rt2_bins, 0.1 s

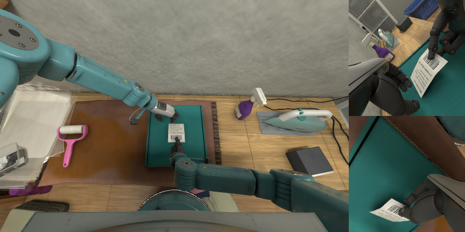R 445 -9 122, 94 5 -34, -34 28 -90, 0, tips 15 43 123, 17 51 125, 6 45 62. L 537 37 137, 0 0 -100, -1 100 0, 30, tips 15 -25 124, 21 -69 125, 4 -70 125. Base. Head 0 65. Camera 285 0 725, 42 0 -91, 0 -100 0

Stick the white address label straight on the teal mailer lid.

0 128 128 125 128 128 128 255 128 128 128 128 128 128 128 128 128 127 122 125 128 128 128 177 128 128 128 128 128 128 128 128 128 128 128 128 128 128
